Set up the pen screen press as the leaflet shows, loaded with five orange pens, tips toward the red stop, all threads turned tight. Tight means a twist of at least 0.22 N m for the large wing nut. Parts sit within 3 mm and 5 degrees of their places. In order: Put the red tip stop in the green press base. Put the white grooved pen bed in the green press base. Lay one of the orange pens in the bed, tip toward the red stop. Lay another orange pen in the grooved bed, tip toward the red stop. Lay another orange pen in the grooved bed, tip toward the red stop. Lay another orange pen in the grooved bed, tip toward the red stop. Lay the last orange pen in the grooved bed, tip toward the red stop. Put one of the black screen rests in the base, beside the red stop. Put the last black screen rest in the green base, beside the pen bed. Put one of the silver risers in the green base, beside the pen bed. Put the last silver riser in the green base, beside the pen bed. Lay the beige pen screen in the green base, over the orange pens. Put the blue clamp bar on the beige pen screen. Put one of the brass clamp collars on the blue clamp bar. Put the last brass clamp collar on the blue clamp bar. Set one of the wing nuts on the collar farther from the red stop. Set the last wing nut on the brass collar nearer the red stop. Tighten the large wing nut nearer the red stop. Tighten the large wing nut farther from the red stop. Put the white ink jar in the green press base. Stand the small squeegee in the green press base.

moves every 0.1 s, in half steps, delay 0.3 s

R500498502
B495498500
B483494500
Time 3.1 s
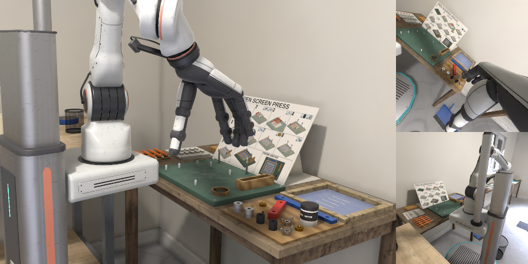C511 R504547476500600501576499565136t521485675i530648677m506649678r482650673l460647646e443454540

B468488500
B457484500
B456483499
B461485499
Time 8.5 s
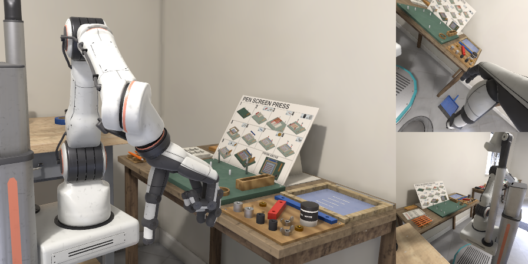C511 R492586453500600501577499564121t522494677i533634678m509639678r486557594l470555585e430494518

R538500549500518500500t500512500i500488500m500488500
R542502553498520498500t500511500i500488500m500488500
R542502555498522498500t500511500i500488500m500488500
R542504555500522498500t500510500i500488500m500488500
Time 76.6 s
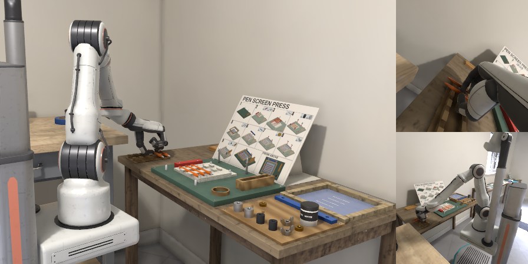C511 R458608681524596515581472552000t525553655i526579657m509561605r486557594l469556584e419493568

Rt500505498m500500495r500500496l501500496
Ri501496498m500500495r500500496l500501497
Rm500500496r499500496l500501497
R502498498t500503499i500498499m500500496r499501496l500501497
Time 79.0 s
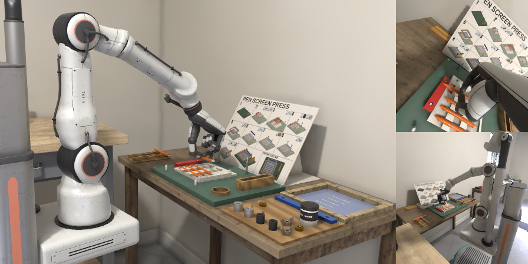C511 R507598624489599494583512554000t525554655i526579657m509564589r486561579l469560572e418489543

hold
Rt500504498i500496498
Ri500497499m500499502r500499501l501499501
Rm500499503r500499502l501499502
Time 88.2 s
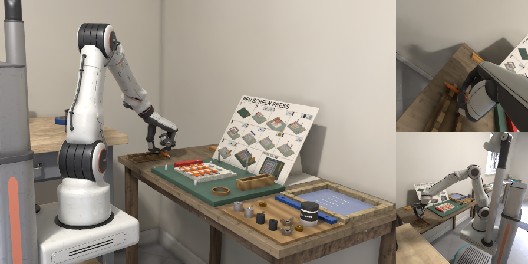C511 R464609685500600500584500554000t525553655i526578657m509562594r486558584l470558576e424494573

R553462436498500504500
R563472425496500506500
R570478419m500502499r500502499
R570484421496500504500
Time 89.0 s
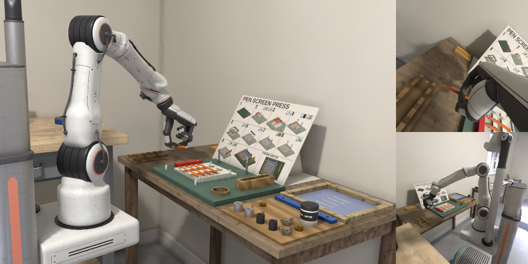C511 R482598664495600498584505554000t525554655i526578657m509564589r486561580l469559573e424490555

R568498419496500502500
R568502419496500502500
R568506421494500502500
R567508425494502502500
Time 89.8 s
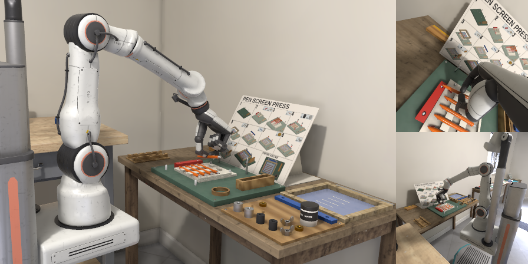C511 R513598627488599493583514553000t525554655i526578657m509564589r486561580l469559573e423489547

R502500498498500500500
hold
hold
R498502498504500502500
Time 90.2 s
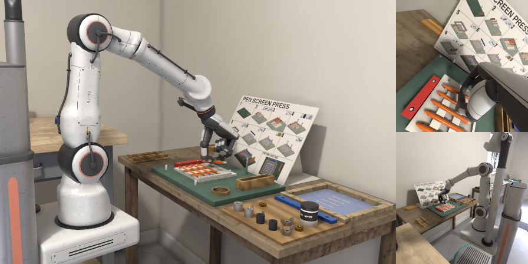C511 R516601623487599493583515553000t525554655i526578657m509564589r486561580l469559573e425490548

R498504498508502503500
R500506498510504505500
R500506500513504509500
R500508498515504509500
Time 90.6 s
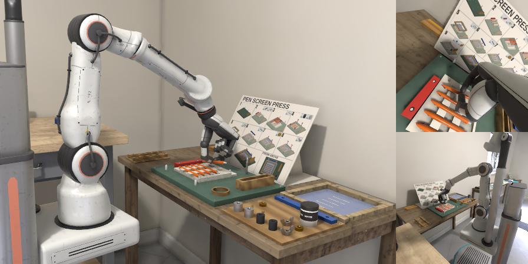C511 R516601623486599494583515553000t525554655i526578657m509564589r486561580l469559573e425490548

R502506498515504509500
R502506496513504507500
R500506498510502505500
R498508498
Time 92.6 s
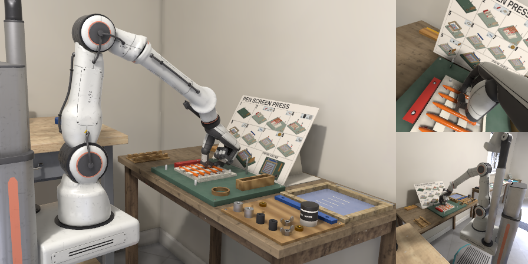C511 R515605624477597510584514552000t525554655i526578657m509564589r486561580l469559573e427490549

Rt500499500i500501500
Rt500498500
Rt500497500i500502500
Rt500497500i500503500
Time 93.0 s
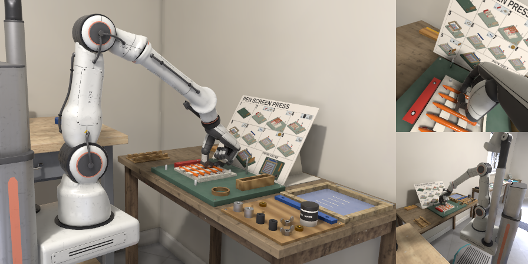C511 R516606624477597510584514552000t525554655i526578657m509564589r486561580l469559573e428490549

Rt500496500i499506500m500498507r500500504l501498505
Ri499505500m500499508r500497508l500498504
Rm500499508r500498505l501496505
Rm500499509r500497507l501499506
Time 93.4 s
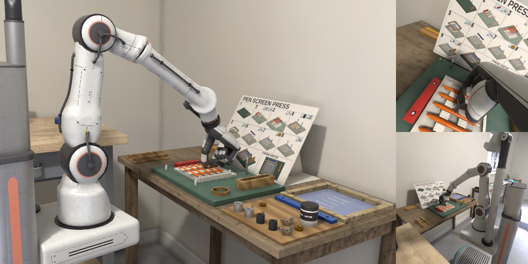C511 R516606624477597510584514552000t525551655i526580657m509564589r486561580l469559573e428490549

Rr500498507
Rm500499505l500501504
Rm500500503l500500503
R502500500t500499500r500500501
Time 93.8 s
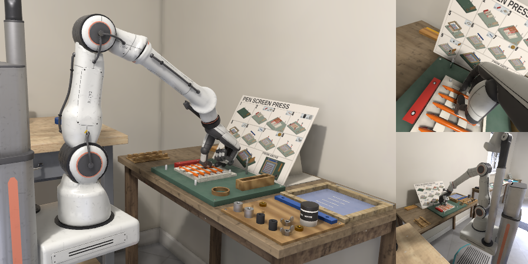C511 R516606624477597510584514552004t525548654i525586657m509562599r486559587l469555579e428490549

R502496500r500500501
R502484500
R500466500
R500440498
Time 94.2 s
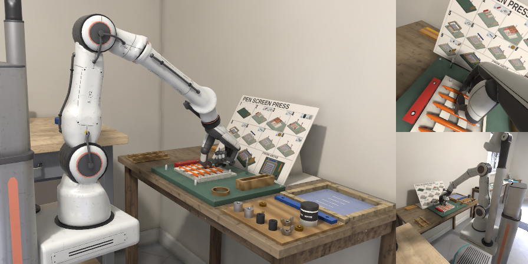C511 R516606624477597510584515552004t525548654i525586657m509561605r486557593l469556584e428490549

R500424498
R500432498500500502500
R498456500500500502500
R500478500
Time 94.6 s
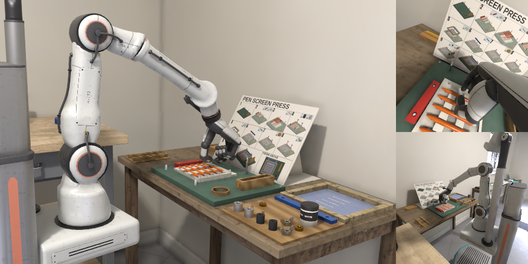C511 R516599624477597510584514552005t525547654i525586657m509561605r486557594l469556584e425490547

hold
hold
hold
hold
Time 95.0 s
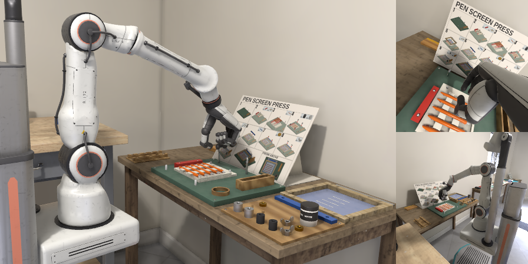C511 R516588624477597510584514552005t525547654i525586657m509561605r486557594l469556584e421489545

Rt500496506i499505506m499500506
Rt500481517i496526519m498505529
Rt500461523i503547522m497535560
Rt498447515i506549513m499568565
Rt498461505i506532501m499580541
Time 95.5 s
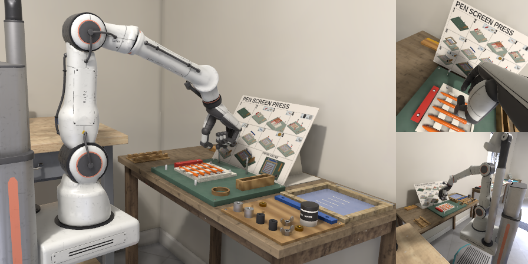C511 R516588624477597510584515552006t525547656i525587658m509561606r486557594l469556584e422489545

Rt498477497i507513498m503554512
Rt499490497i505506498m502526499
Rt499494498m502508499
hold
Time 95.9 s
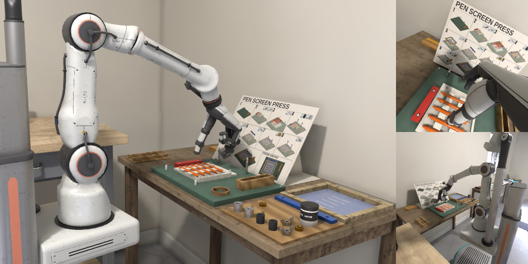C511 R516588624477597510584515552117t523494678i529642679m507623678r486557594l469556584e422489545

hold
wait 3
R500488496500502500500t500509501i500501499m500497500
R501478490500504500500t500514501i500496499m500491500
R506474473500514498500t500517501i501493499m500488500
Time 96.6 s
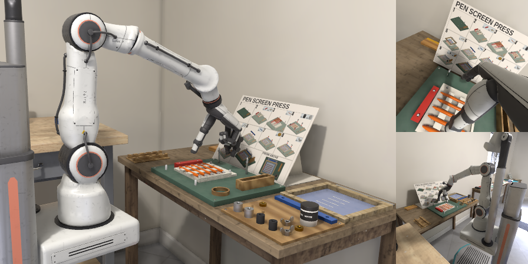C511 R516588624477597510584515552136t522484675i533643679m509649678r486557594l469556584e422489545

R509478459500524498500t500514500m500488500
R512484447498532496500t500514500i500492499m500488500
R513490439496536496500t499515500i500489500m500488500
R513494437496538496500t500516500i500488500m500488500
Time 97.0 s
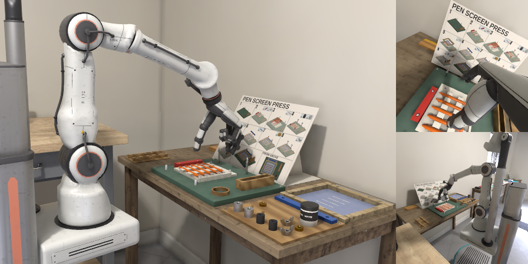C511 R517585622478597511587514548120t522498676i533638679m509641678r486557594l469556584e419489544

R515496437496538498500t500513500i500488500m500488500
R515498439496538498500t500510500i500488500m500488500
R515500439494536496500t500508500i500488500m500488500
R514500441494536496500t500507500i500488500m500488500
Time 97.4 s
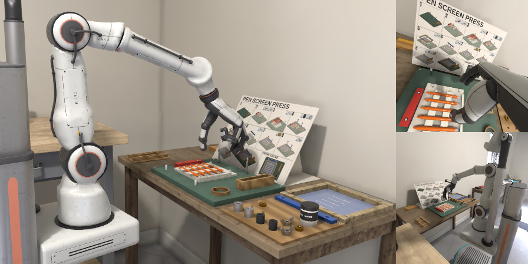C511 R520582610483597516596513524088t521516676i534625678m509626678r486557594l469556584e412490540

R514502441494538498500t500507500i500488500m500488500
R515502439494538498500t500508500i500488500m500488500
R515502439494536498500t500508500i500488500m500488500
R515504439494538498500t500508500i500489500m500489500
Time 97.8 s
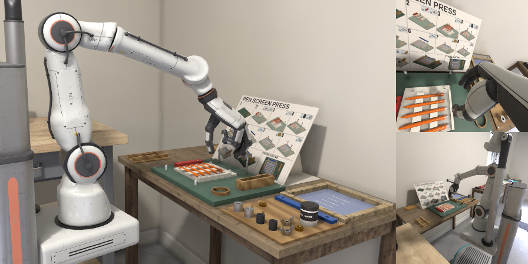C511 R523582597490598518599511495061t521528676i534610678m509610678r486557594l469556584e407490538

R516504441494538498500t500502500i500494500m500495500
R516504441494538498500t500502500i500497500m500497500
R517504439494538500500t500498500
R516506443494536500500t500503499i500497499m500498499r500500499l501500499
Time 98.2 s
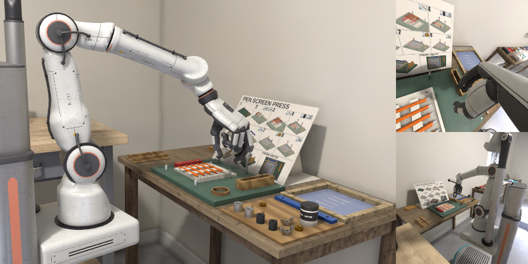C511 R527583583496598517594510467037t521537676i534595678m509595678r486557594l469556584e406490538

R518506441492538501500t500501500i500499500m500499500r499500500l501500500
R516506441492538501500t500502500i500499500m500499500
R516508441494538502500t500505500i500498500m500498500r500501498l500500499
R518506443494538502500t500501500i500501500m500501500r500500501l500500501
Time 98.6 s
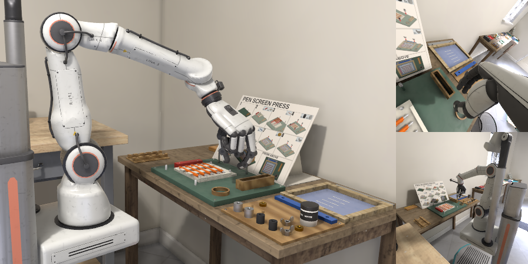C511 R530583572500599515583509445033t521538676i534592678m509592678r486557594l469556584e408490540

R518506443494538500500m500501500r500500501
R516508443494536500500r500500501
R518508441494538502500
R518508443494538502500
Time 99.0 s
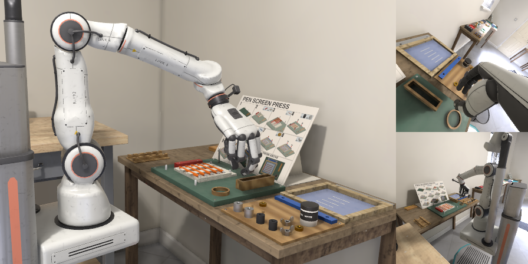C511 R534585557503599511561507421027t522542676i534590678m509591678r486557593l470556584e414489542

R518510441494538502500
R518508441496538502500
R518508441496538504500
R518510441496538504500
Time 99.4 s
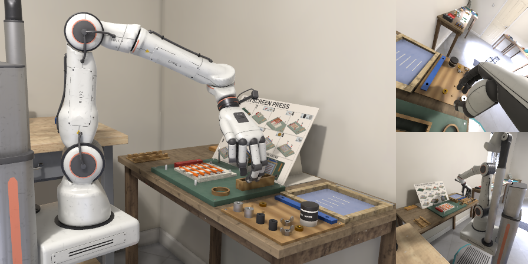C511 R538586546505600508540505408030t521540676i534592678m509592678r486557594l470556585e423489545

R518512443496538502500
R518510443496538502500
R518510443496536504500
R518512443496536504500
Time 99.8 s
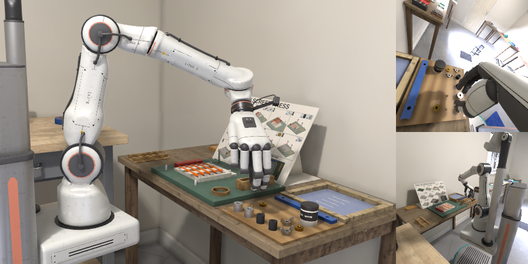C511 R542588532504600504509504400030t521540676i534592678m509592678r486557594l470556585e435491546

R518514443496536504500
R518514443498536504500
R516516447498532502500
R511518459498524502500
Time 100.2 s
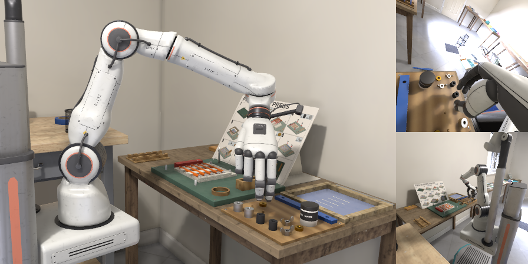C511 R546591519502600502480502402030t521540676i534592678m509592678r486557594l470556585e448494546

R506516475498516502500
R503508490498508500500
hold
hold
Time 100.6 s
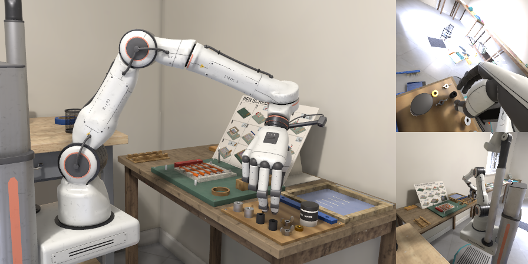C511 R549594508500600501459501409030t521540676i534592678m509592678r486557594l470556585e461500542

hold
hold
hold
R498496502
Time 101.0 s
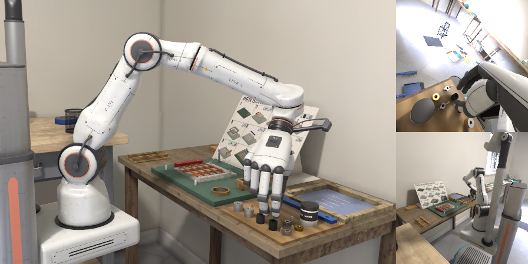C511 R550596506499600500454500411030t521540676i534592678m509592678r486557594l470556585e463501542

hold
hold
hold
R498510496502500498500
R495522492
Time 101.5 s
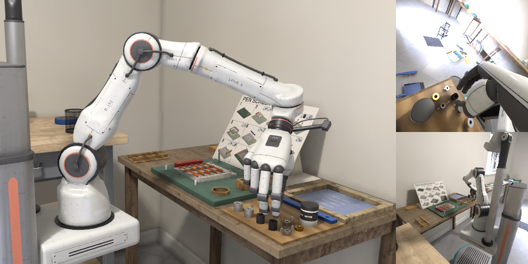C511 R550595506499600500454500411030t521540676i534592678m509592678r486557594l470556585e463501542

R496532494
R498536500
R500526500
R498512500
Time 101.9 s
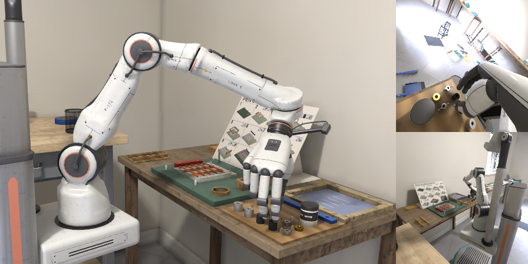C511 R550598505500600501454501411030t521540676i534592678m509592678r486557594l470556585e463501542

hold
hold
hold
Rt500504500i500495500m500495500
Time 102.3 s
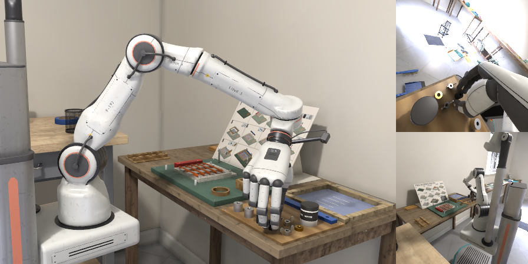C511 R550604505500600501454501411030t521540676i534592678m509592678r486557594l470556585e465502541

hold
Rt500504500i500495500
Rt500503500i500495500m500495500
Rt500503500i500495500
Rt500503500i500495500m500495500
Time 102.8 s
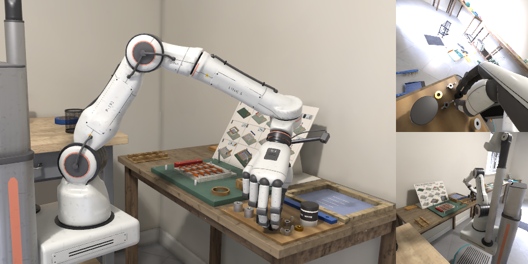C511 R550604505500600501454501411023t522544676i534588678m509588678r486557594l470556585e464502541

Rt500503500i500494500m500495500
Rt500503500i500500499m500495500
Rt500499500i499498499m500499500
Rt500503499i499497499m500499499r500500499l501500499
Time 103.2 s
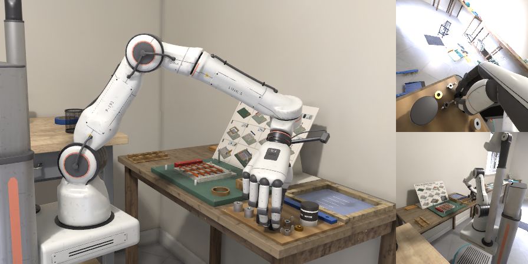C511 R550604505500600501454501411015t522547676i534583678m509583678r486557594l470556585e464502541

Rt500506498i499494499m500498498r500500496l501500496
Ri499495499
Rm500497499r500500496l501501496
Rm500497499r500500496l501501496
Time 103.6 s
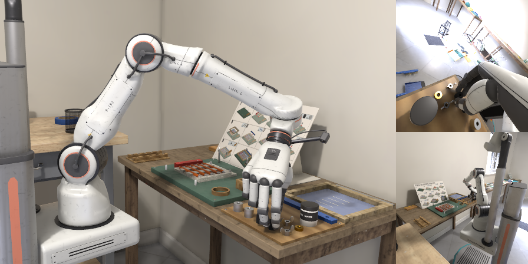C511 R550604505500600501454501411014t522547676i534583678m509582678r486557594l470556585e464502541

Rt501506499r500500496
Rr500501496l500501497
Ri499495499r500501496l500501497
R498490500m500496498r500501496l500501497
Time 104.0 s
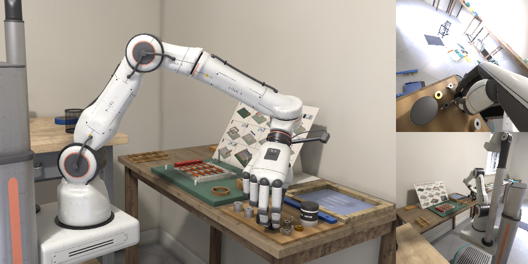C511 R550604505500600501454501411012t521548676i534582678m509581678r486557588l470557579e464502541

R498474502t501506498i499495498r500501496l500501497
R491454513500498500500t501507498l500501497
R480440530500494500500r499502498
R464442551500492500500r499502498
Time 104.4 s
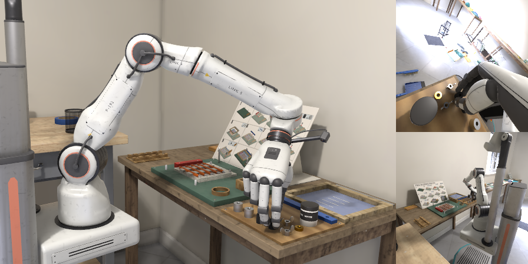C511 R550603505500600501454501411012t522548676i534582679m509581678r486558584l470558576e464502541

R447458574500492500500t501508498i499495499
R440474589500492500500t501509498r500502499
R437484593500492502500
R437492593500492502500
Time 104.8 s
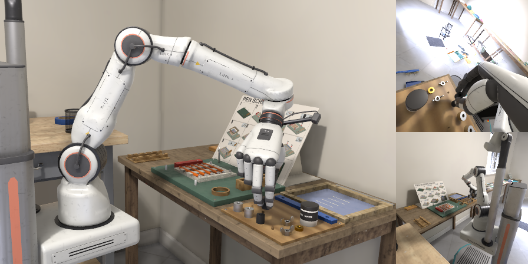C511 R545591513500600501458501409012t521548676i534581678m509581677r486560580l469559573e457498544

R437494593502494502500
R439496591502496502500
R439498593502494502500
R439500593502494502500
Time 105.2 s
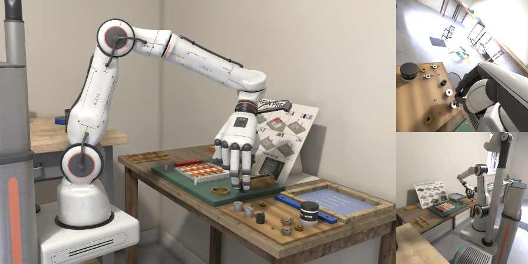C511 R531588534501600500464500407011t521548676i534581679m509581677r486561580l469559572e443493548

R439500593502496502500
R439502593502496502500
R439502593504494502500
R439504595
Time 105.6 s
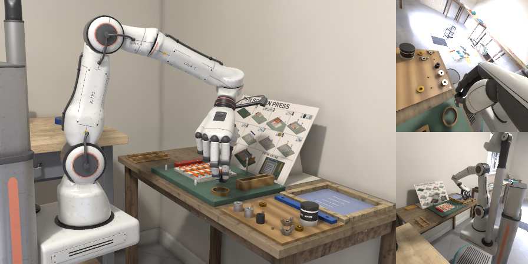C511 R518588554501600500468500405011t521549676i534581679m509581677r486561580l469559572e434491549

R441504593502496504500
R439504593502496504500
R439504595502496502500
R439506593504496502500
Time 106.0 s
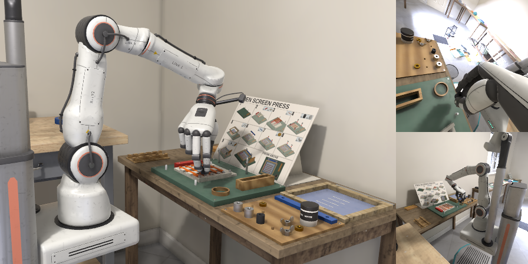C511 R505588574501600500471500404011t521549676i534581679m509581677r486561580l469559572e430490551

R441508591504496502500
R439508595504496502500
R441510593502496502500
R441512591502496504500
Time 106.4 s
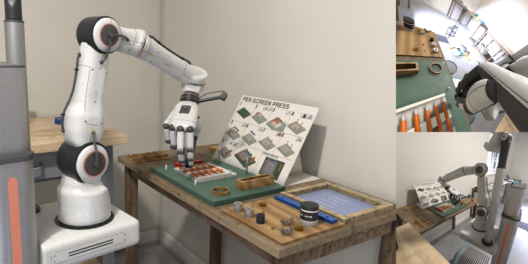C511 R492589594500600500474500403011t521549676i534581679m509581677r486561580l469559572e430491555

R444514586502496504500
R453514574504496502500
R468514551
R482512527
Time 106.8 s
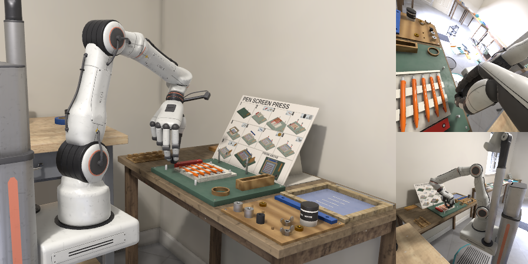C511 R479592614500600499477499403011t522549676i534581679m509581677r486561580l469559572e431492564

R495506510
hold
hold
hold
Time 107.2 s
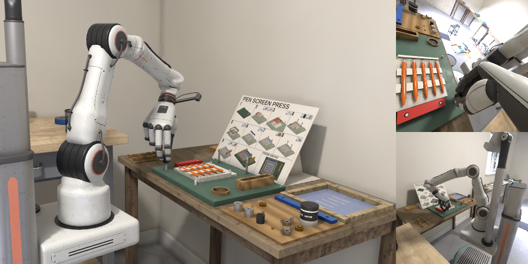C511 R472594624500600500479500402011t522549676i534581679m509581677r486561580l469559572e432494571

hold
hold
R502500496
hold
hold
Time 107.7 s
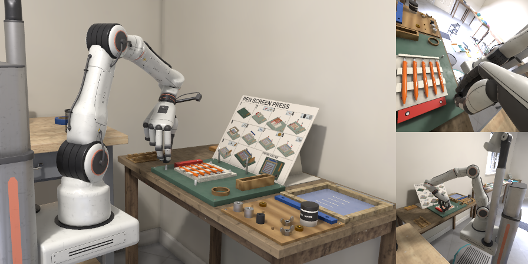C511 R473594624499600501479501402011t522549676i534581679m509581677r486561580l469559572e432494571

hold
R500504496
R500512494
R500514494
R500514496
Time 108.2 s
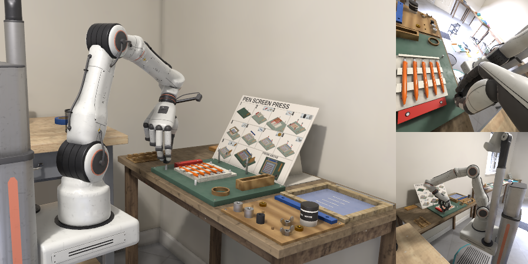C511 R473595624499600501479501402011t522549676i534581679m509581677r486561580l469559572e432494570

R500518498
R500522498
R500518498
R500508496
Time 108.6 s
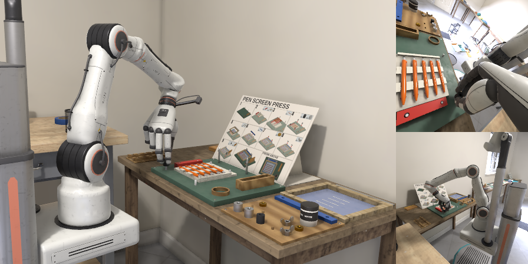C511 R473597623500600501479501402011t522549676i534581679m509581677r486561580l469559572e433495571

Rt502509497i499495498m499498499
R500500496
hold
hold
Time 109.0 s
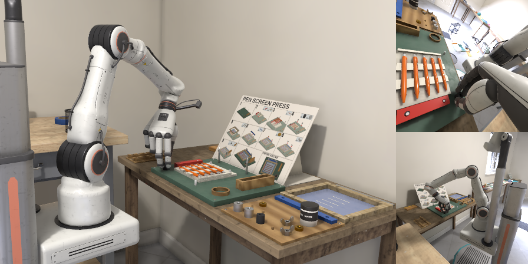C511 R473601624500600501479501402011t521548676i534581678m509581677r486561580l469559572e433495572

Rt502507498i499497499m500499500
Rt501502500i500499500
Rt500499500i500501500m500501500
Rt500499500i500501500m500502500
Rt500499500i500502500m500503500
